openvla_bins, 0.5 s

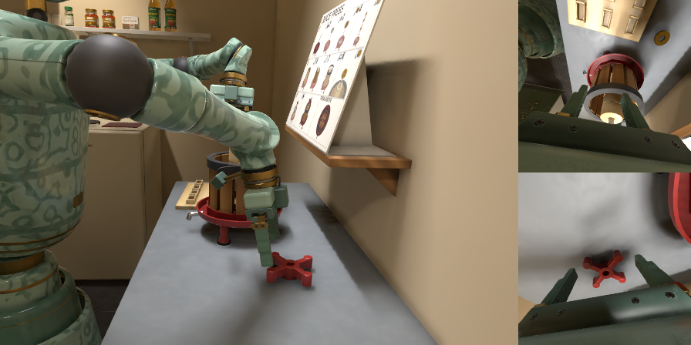R 22 138 701, 15 96 22, 16 -24 96, 104. L -78 -97 941, -8 99 -11, 100 8 4, 60. Base. Camera 362, 4 -97 -24

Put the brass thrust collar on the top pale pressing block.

128 129 128 128 126 127 241 167 183 174 84 89 105 139 128 128 128
